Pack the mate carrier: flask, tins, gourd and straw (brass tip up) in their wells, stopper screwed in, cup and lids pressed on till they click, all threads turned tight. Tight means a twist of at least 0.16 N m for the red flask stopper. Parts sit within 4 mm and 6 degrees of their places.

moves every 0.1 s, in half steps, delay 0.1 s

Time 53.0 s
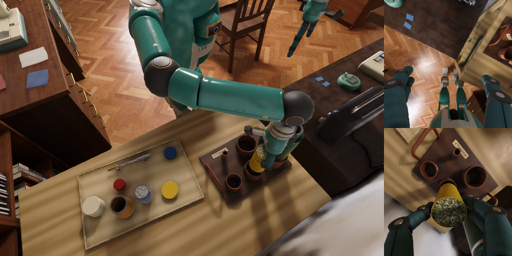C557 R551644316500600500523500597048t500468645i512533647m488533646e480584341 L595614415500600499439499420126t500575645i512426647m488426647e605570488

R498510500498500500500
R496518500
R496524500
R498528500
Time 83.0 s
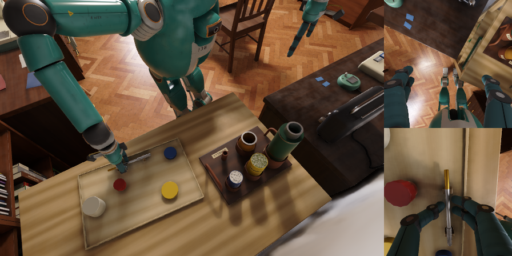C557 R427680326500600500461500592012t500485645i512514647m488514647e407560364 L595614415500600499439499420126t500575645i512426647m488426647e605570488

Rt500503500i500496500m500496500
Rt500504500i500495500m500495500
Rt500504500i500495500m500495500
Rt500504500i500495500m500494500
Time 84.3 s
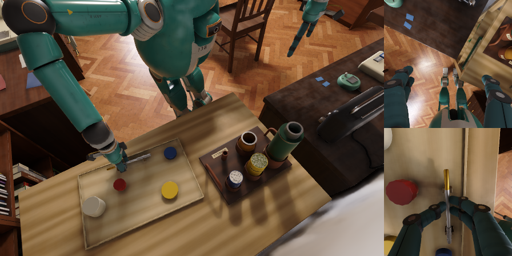C557 R427677326500600500461500592002t500490644i512509646m488509646e406558365 L595614415500600499439499420126t500575645i512426647m488426647e605570488

R500476500
R500480500
R500488500
R500496500
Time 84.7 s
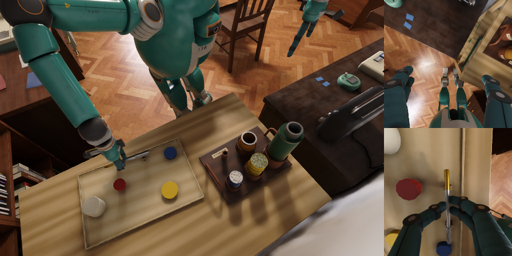C557 R427673326500600500461500592002t500490644i512509646m488509646e405556368 L595614415500600499439499420126t500575645i512426647m488426647e605570488

hold
hold
R506496500498494504500
R516490499495488510500
R530482496491478517500
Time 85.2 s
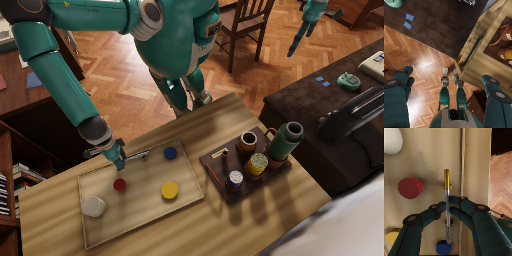C557 R428672326498600499458500591002t500490644i512509646m488509646e406555368 L595614415500600499439499420126t500575645i512426647m488426647e605570488

R545474493486468525500
R557464484482462531500
R566458475476456530500
R573456468472452528500
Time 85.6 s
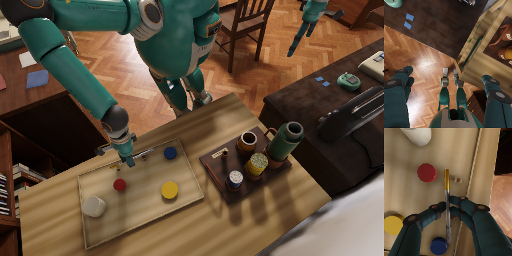C557 R438665323481597485437500577002t500490644i512509646m488509646e409556365 L595614415500600499439499420126t500575645i512426647m488426647e605570488

R577456460468452528500
R582454454466454523500
R586454451464452519500
R590456453465452517500
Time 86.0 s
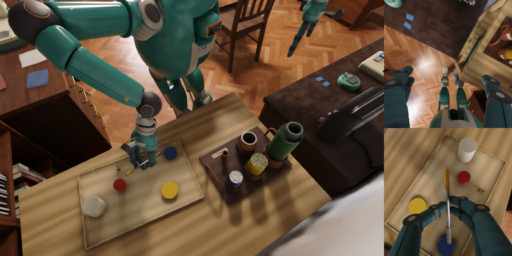C557 R453656314474587458415500553002t500490644i512509646m488509646e412561359 L595614415500600499439499420126t500575645i512426647m488426647e605570488

R594458455463452515500
R597458459461452509500
R601460466461450505500
R602462474462450503500
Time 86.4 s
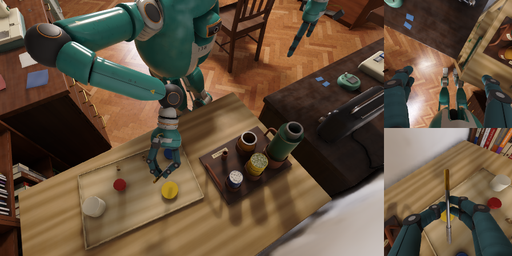C557 R474646303486568428402500519002t500490644i512509646m488509646e418570352 L595614415500600499439499420126t500575645i512426647m488426647e605570488

R600466484462450499500
R597470496464448495500
R592476507467446491500e506512494
R585480519467446487500e502512496
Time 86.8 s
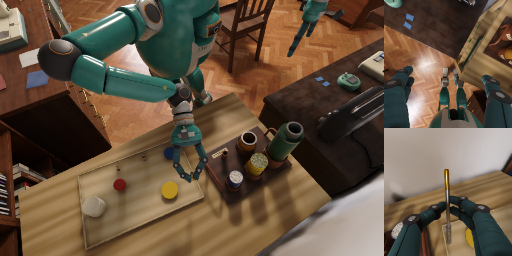C557 R497638299517545413402500480002t500490644i512509646m488509646e421576348 L595614415500600499439499420126t500575645i512426647m488426647e605570488

R576484532469446486500e500512498
R563488545471446484500
R552506558475444482500
R541510569479442480500
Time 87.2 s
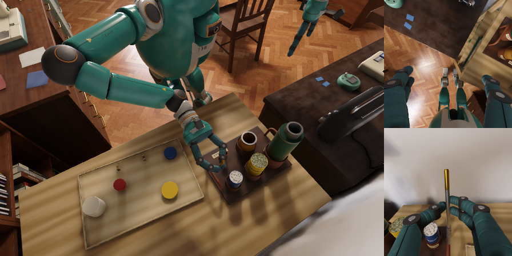C557 R515634306556522420418500443002t500490644i512509646m488509646e421579347 L595614415500600499439499420126t500575645i512426647m488426647e605570488

R528514576483442483500
R516518577487448485500
R508520573493454487500
R504518554496466494500
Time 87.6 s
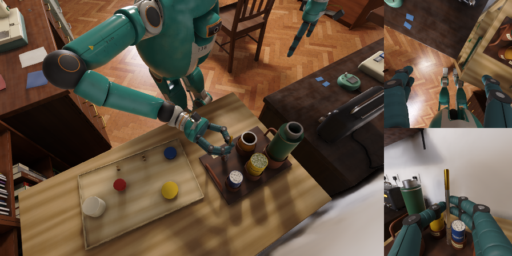C557 R523638325588503452452500412002t500490644i512509646m488509646e419583348 L595614415500600499439499420126t500575645i512426647m488426647e605570488

R503512534496478496500
R503504516498490498500
hold
R500498500
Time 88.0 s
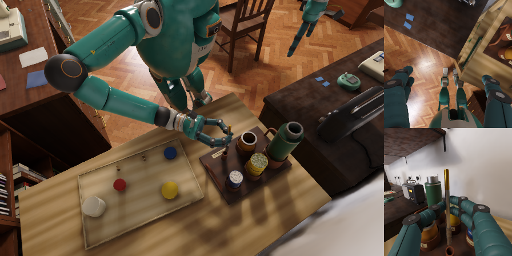C557 R523640332593500464464500407002t500490644i512509646m488509646e419585348 L595614415500600499439499420126t500575645i512426647m488426647e605570488

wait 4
R500498500
hold
hold
hold
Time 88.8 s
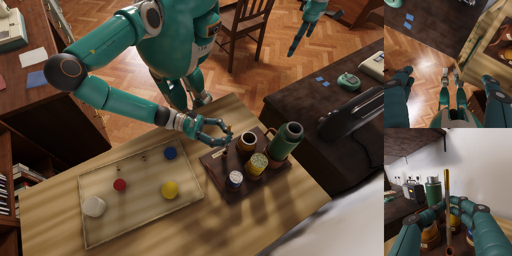C557 R523640332593500464464500407002t500490644i512509646m488509646e419584348 L595614415500600499439499420126t500575645i512426647m488426647e605570488

R500506498
R500512498
R498520500
R498526500
R498530500
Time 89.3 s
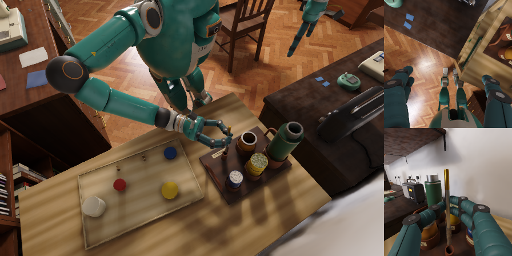C557 R523643332594500465465500406002t500490644i512509646m488509646e419588347 L595614415500600499439499420126t500575645i512426647m488426647e605570488

R498532500
R500540500
R500546500
R500544500i500490496
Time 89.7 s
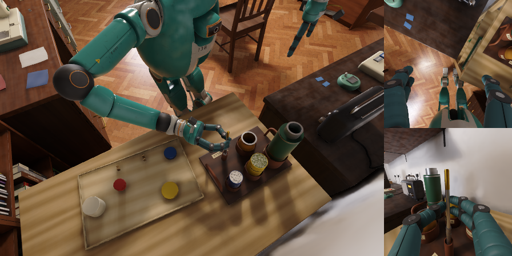C557 R523650332594500465465500406002t500490644i512509646m488509646e420593347 L595614415500600499439499420126t500575645i512426647m488426647e605570488

R500536500e514526495
R500522500
R500512498
hold
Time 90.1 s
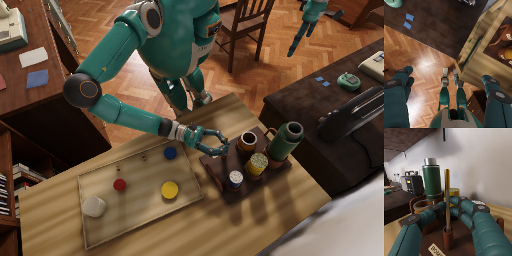C557 R523658332594500465465500406002t500490644i512509646m488509646e423599346 L595614415500600499439499420126t500575645i512426647m488426647e605570488

hold
Rt500508497i500493497m500494498
Rt500503499i500497499m500498499
Rt500499500i500501500m500501500
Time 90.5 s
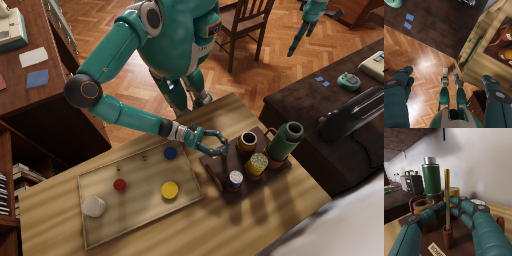C557 R523658331594500465465500406003t500489645i512509647m488509646e423599346 L595614415500600499439499420126t500575645i512426647m488426647e605570488

Rt500498500i500502500m500502500
Rt500497500i500503500m500503500
Rt500496500i500504500m500504500
Rt500489500i500512500m500511500
Rt500491500m500511500
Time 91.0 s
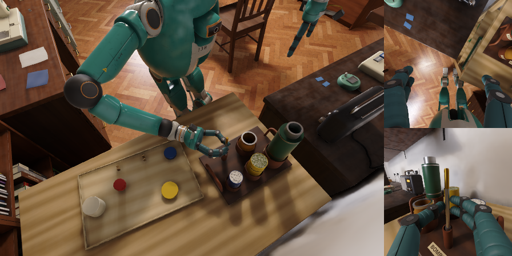C557 R523658331594500465465500406012t500484645i512513647m488513646e423599346 L595614415500600499439499420126t500575645i512426647m488426647e605570488

hold
hold
hold
hold
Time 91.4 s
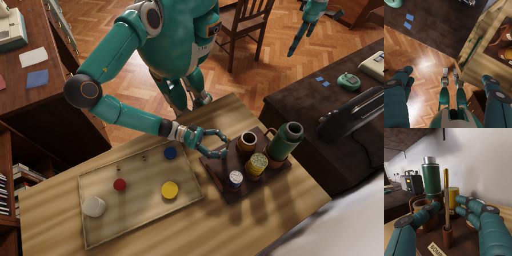C557 R523658331594500465465500406029t500477645i512523647m488523646e423599346 L595614415500600499439499420126t500575645i512426647m488426647e605570487

hold
hold
hold
hold
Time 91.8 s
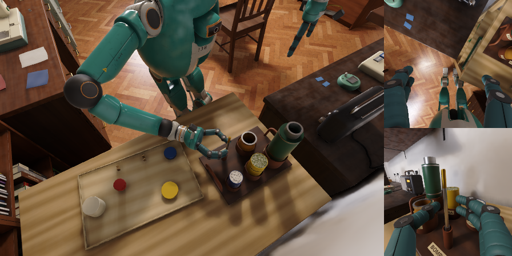C557 R523658331594500465465500406029t500477645i512523647m488523646e423599346 L595614415500600499439499420126t500575645i512426647m488426647e605570488

R496500502
R490500505
R480500504500502500500
R470498502502506502500t500495500i500505500m500505500
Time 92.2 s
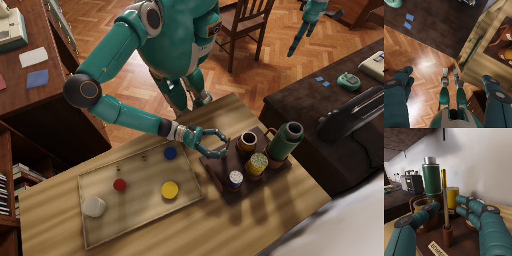C557 R522658332594500465465500406029t500477645i512523647m488523646e422599346 L595614415500600499439499420126t500575645i512426647m488426647e605570488

R463496487504514506500t500487500i500513500m500513500
R460492467505526512500
R460486443509538517500
R456484426515548519500
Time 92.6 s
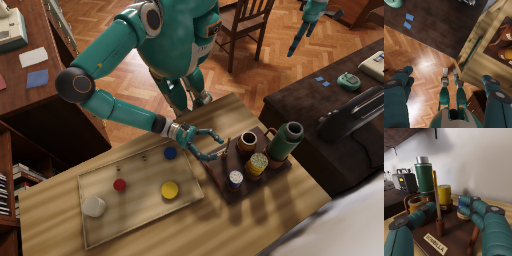C557 R513657327587508451451500413051t500465645i512534647m488534646e418591348 L595614415500600499439499420126t500575645i512426647m488426647e605570488

R446486424518554521500
R438488427520556522500
R429490434523556518500
R424492442523556516500
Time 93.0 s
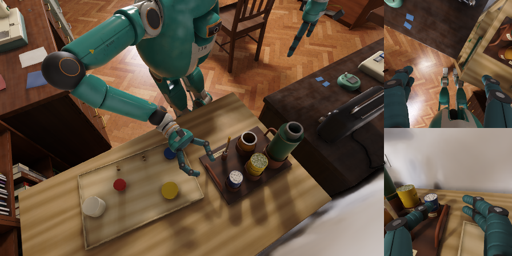C557 R500654309558528423420500440055t500464645i512536647m488536646e417580350 L595614415500600499439499420126t500575645i512426647m488426647e605570487

R418494449525558514500
R415496459527558510500
R414498471530558506500
R417498479530558504500
